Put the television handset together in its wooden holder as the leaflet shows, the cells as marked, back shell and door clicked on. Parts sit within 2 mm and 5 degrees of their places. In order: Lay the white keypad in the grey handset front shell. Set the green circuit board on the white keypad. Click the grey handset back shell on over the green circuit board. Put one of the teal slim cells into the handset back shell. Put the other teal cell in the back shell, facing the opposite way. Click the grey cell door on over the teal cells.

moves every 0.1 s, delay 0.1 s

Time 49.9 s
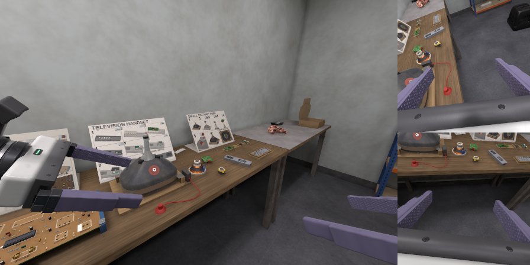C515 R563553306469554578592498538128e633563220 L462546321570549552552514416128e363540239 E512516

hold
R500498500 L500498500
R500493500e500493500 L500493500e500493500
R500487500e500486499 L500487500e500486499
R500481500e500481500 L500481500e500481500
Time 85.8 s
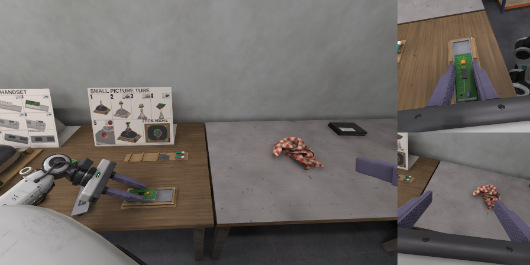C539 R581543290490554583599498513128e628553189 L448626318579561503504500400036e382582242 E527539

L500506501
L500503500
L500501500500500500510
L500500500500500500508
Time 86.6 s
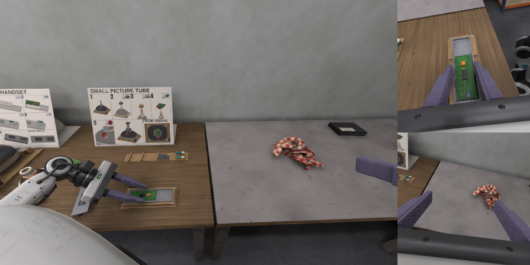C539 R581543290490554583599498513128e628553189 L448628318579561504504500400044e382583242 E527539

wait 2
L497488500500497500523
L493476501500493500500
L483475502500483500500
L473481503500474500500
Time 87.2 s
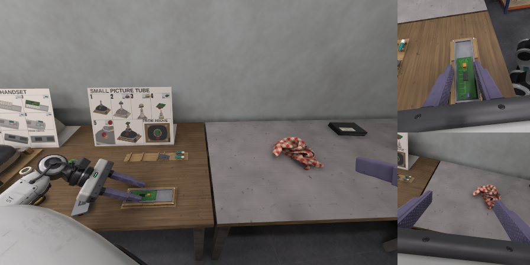C539 R581543290490554583599498513128e628553189 L446621319579561510512500401044e382581235 E527539

L467488504500469500500e524507448
L465494505500468500500e534514451
L464499505500467500500e531504454
L463501505500467500500e527495458
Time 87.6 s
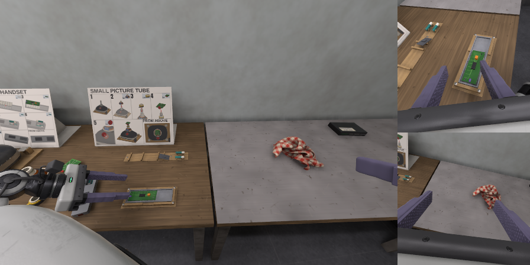C539 R581543290490554583599498513128e628553189 L431617320565561545556500417067e394583213 E527539

L463500504500467500500
L463500504500467500500
L463500504500467500500
L463501504500467500500
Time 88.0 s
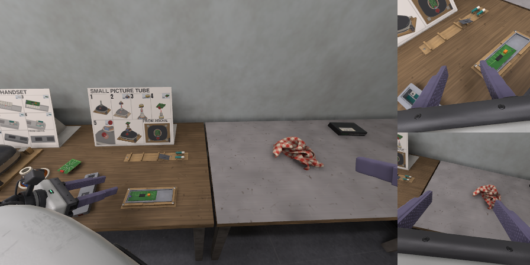C539 R581543290490554583599498513128e628553189 L415617322535562570589500455067e407583200 E527539

L463501504500467500500
L464502503500468500500
L465506503500469500500
L468511502500471500500e540530517
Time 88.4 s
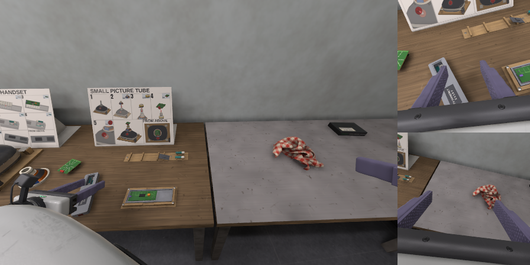C539 R581543290490554583599498513128e628553189 L399618323498562579600500502067e423592200 E527539

L477517501500478500500e527519512
L487521500499487501500e514508505
L494515500499494501500e506503502
hold
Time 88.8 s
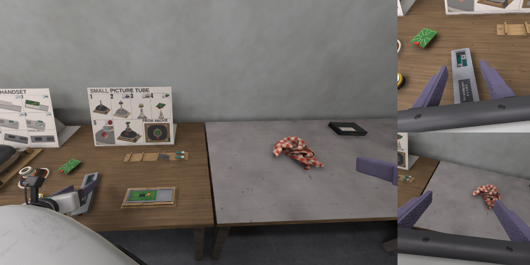C539 R581543290490554583599498513128e628553189 L390624324477562575596500529067e431596203 E527539

hold
hold
L500503500e498498498
L500507500e496496497
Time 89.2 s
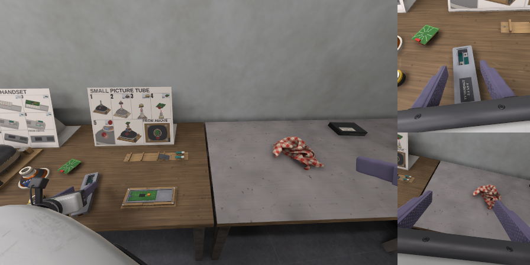C539 R581543290490554583599498513128e628553189 L390626324476562575595500530067e431596203 E527539

L500509500
L500508500
L500507500
L500505500
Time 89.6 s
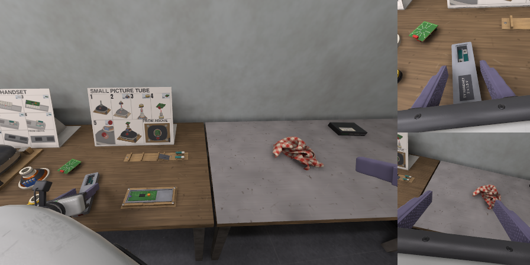C539 R581543290490554583599498513128e628553189 L390629324476562575595501530067e431596203 E527539

L500503500
hold
hold
L500500500500500500473
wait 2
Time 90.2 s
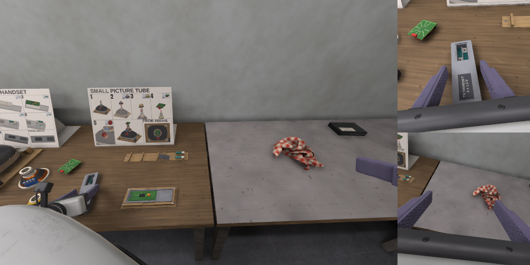C539 R581543290490554583599498513128e628553189 L390630324476562575595501530067e431596203 E527539

hold
hold
hold
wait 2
L504489503500504499500
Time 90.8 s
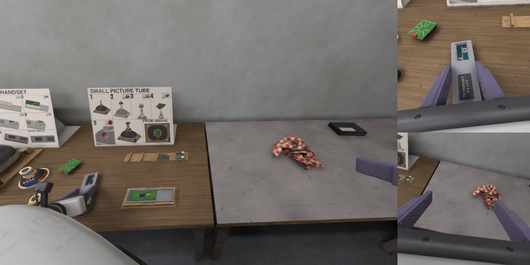C539 R581543290490554583599498513128e628553189 L390630324476562575595501530049e431596203 E527539

L510478507500509499500
L521476514500518500500
L530480519499526500500
L536485521499530500500e443480515
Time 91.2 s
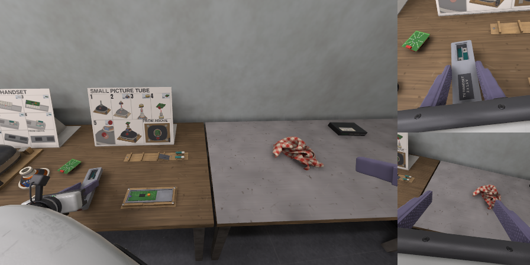C539 R581543290490554583599498513128e628553189 L396622328491562578599500511049e414590203 E527539

L537488522499532500500e451487525
L536489521500532500500e456489533
L535490520500532500500e465497540
L533490518500532500500e471500545
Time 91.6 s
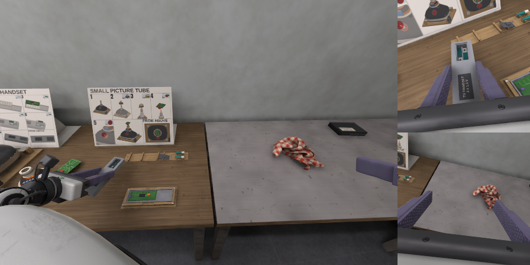C539 R581543290490554583599498513128e628553189 L410617336523563574595500470049e398586212 E527539

L532489517500532500500e471495550
L532490514500532500500
L531492510500532499500
L529493507500532499500
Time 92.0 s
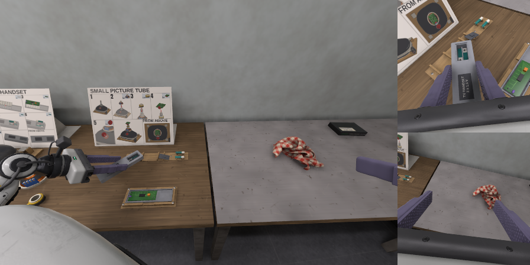C539 R581543290490554583599498513128e628553189 L426612344559564550565500424049e383583239 E527539

L527494504501531499500
L525498501501531499500
L522503498501529499500
L516512498500522500500
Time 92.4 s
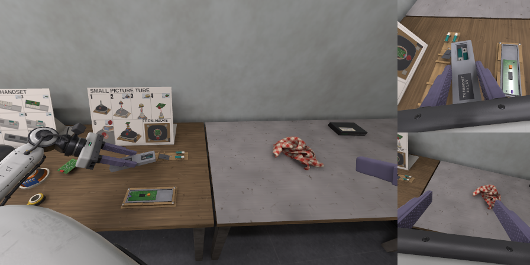C539 R581543290490554583599498513128e628553189 L437611346575562522528500404049e379578257 E527539

L510519499500514500500
L505514500
L501505500501501500500
hold
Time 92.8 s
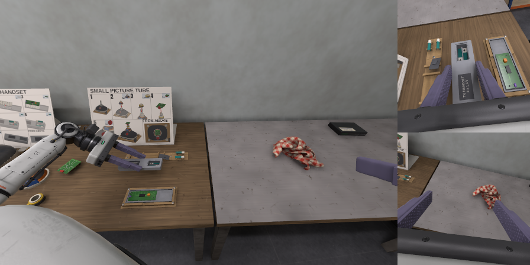C539 R581543290490554583599498513128e628553189 L442617345579562504505500400049e380576268 E527539

L500500500500500500500
hold
L501499499
L504500492
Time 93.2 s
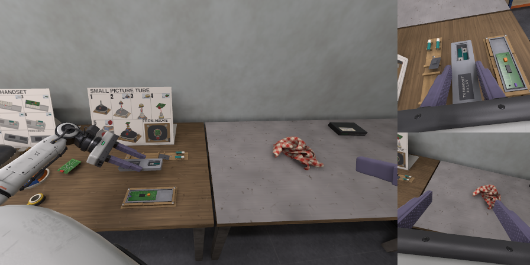C539 R581543290490554583599498513128e628553189 L442617345579562504504500400049e380576268 E527539

L508502483
L512503474
L516503468
L518504464
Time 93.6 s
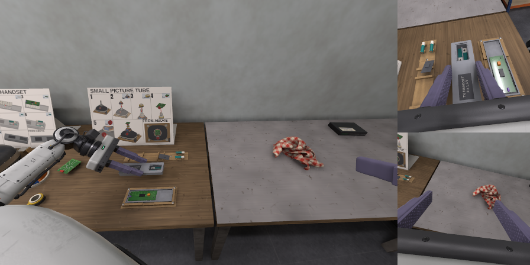C539 R581543290490554583599498513128e628553189 L446618337578562504505500400049e380579258 E527539

L519505462
L517507465
L514509472
L508513484
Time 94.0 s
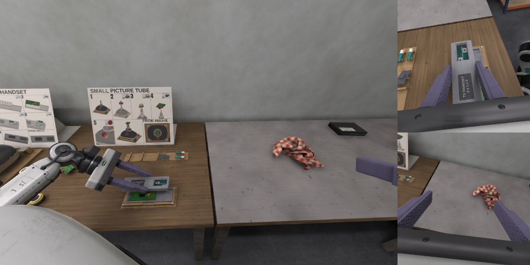C539 R581543290490554583599498513128e628553189 L453620323578562504505501400049e381581248 E527539

L503514494
L500511498
L500507500
L500504500
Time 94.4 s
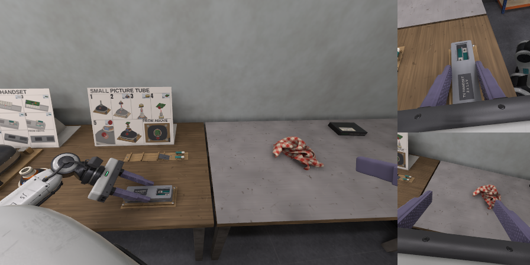C539 R581543290490554583599498513128e628553189 L455625319579562504504500400049e382583244 E527539

L500503501
hold
hold
hold
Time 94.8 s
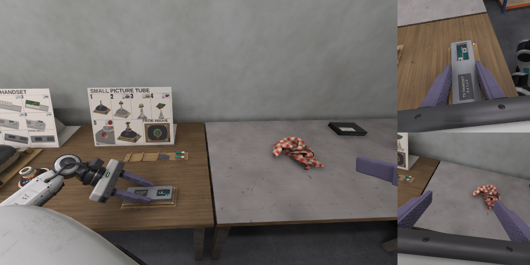C539 R581543290490554583599498513128e628553189 L455626319579562504504500400049e382583244 E527539

L500502500
L500504500
L500506500
L500508500
L500510500
L500511500
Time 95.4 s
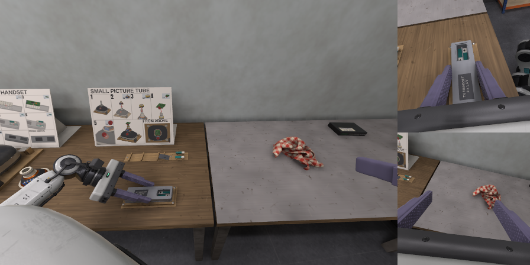C539 R581543290490554584599498513128e628553190 L455627319579561504504501400049e382583244 E527539

hold
hold
L500512500
L500513500
hold
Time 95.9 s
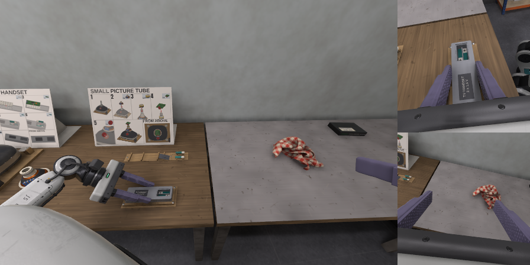C539 R581543290490554584599498513128e628553190 L455627319580560504504501400049e383584244 E527539

hold
L500510500
L500507500
L500504500
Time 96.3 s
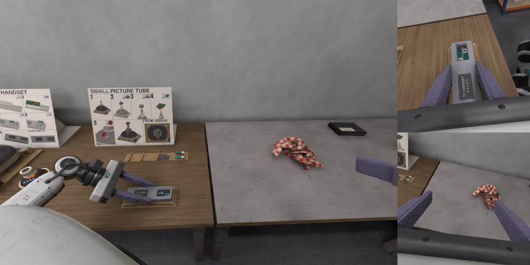C539 R581543290490554584599498513128e628553190 L455627319580560504504501400049e383583244 E527539

L500501500
L500499500
L500498500
L500498500
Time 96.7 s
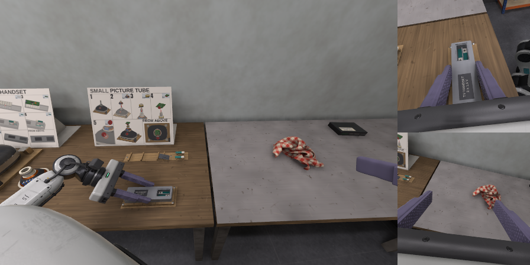C539 R581543290490554583599498513128e628553189 L455626319579561504505500400049e382583244 E527539

hold
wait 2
L500501500
L500503500500500500511
hold
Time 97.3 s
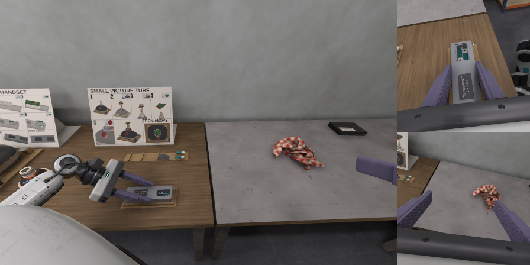C539 R581543290490554583599498513128e628553189 L455626319579562504504500400049e382583244 E527539

hold
hold
hold
hold
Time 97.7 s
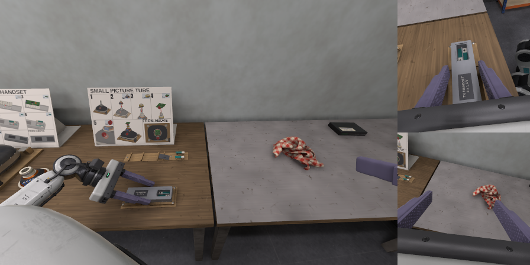C539 R581543290490554583599498513128e628553189 L455627319579562504505500400060e382583244 E527539

hold
hold
L501490502
L503479507
L509477518
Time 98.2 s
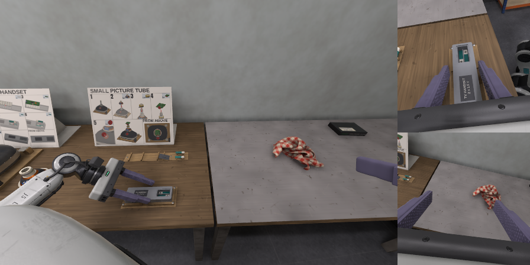C539 R581543290490554583599498513128e628553189 L456622320578562504505500400060e381582246 E527539

L515481531500500499461
L519489540
L521495544
L522499546
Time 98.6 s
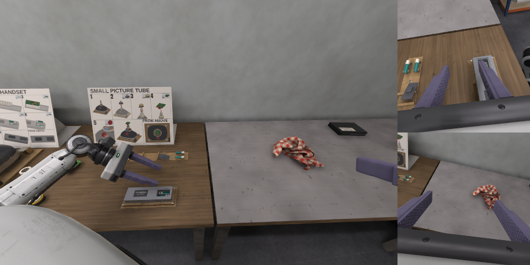C539 R581543290490554583599498513128e628553189 L462617333579561503504500400060e381581259 E527539

L523500547e517501547
L522501547500500499500e524505544
L522502546e528507541
L520508542
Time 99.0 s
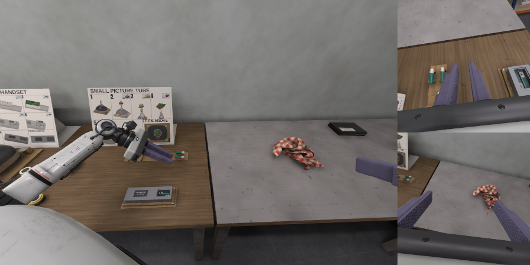C539 R581543290490554583599498513128e628553189 L473617356580560502503499400021e391581285 E527539

L518515535501499500500
L512520522
L506522510
L503514503
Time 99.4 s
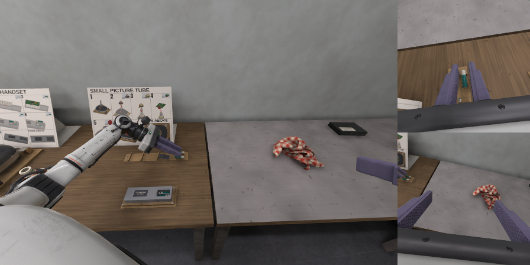C539 R581543290490554583599498513128e628553189 L478623367580560502504499400021e400584293 E527539

L501505500
hold
hold
L500504501
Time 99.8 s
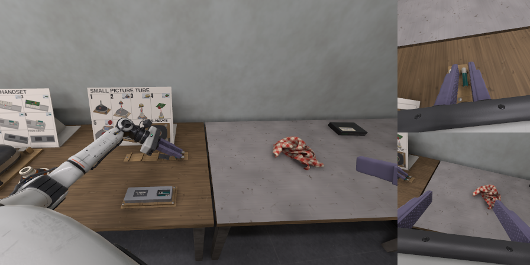C539 R581543290490554583599498513128e628553189 L478625367580560503504500400021e401585293 E527539

L500508501
L500509500
L500507500500499500500
hold
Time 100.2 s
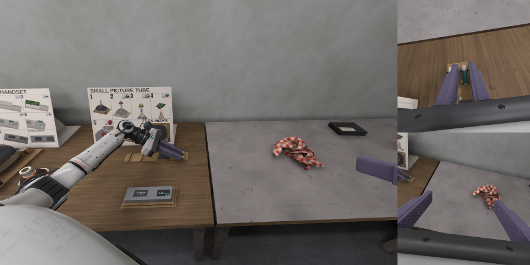C539 R581543290490554583599498513128e628553189 L478628367580560503504500400021e402586293 E527539

hold
hold
L500500500500500500486
hold
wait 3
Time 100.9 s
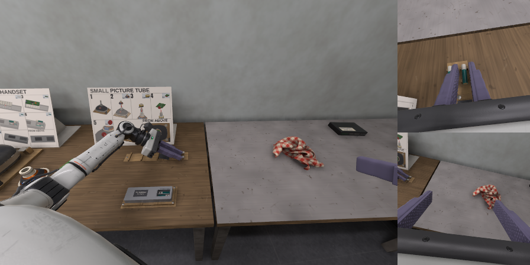C539 R581543290490554583599498513128e628553189 L478629367580560504505500400021e402586293 E527539

hold
hold
L500500500500500500497
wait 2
L499490499
L499480496
